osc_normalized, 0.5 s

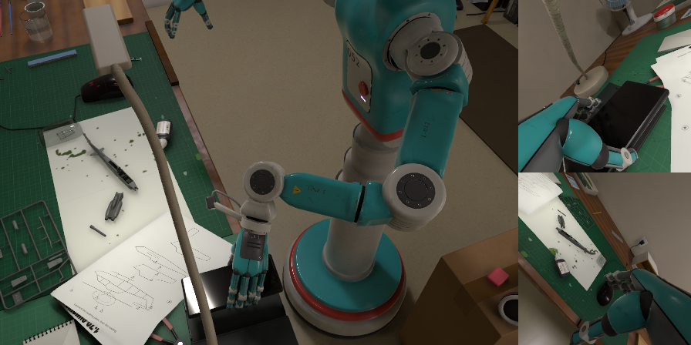R 359 -198 952, 0 0 -100, 100 0 0, 63, tips 10 -8 81, 14 69 82, 3 70 83, -8 70 80, -19 69 68. L 443 271 809, 32 0 -95, -34 -93 -12, 63, tips 13 2 81, 13 -75 80, 1 -69 83, -12 -66 81, -19 -75 63. Camera 521 600 1440, -23 -62 -75, -93 36 -1

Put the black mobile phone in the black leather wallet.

[0.000, 0.002, 0.000, 0.000, 0.000, 0.000, -1.00, 0.000, 0.000, 0.000, 0.000, 0.000, 0.000, 0.000, 0.000, 0.000, 0.000, 0.000, 0.000, 0.000, 0.000, 0.000, 0.000, 0.079, -0.069, 0.000, 0.000, 0.000, -0.56, 0.000, 0.000, 0.000, 0.000, 0.000, 0.000, 0.000, 0.000, 0.000, 0.000, 0.000, 0.000, 0.000, 0.000, 0.000]
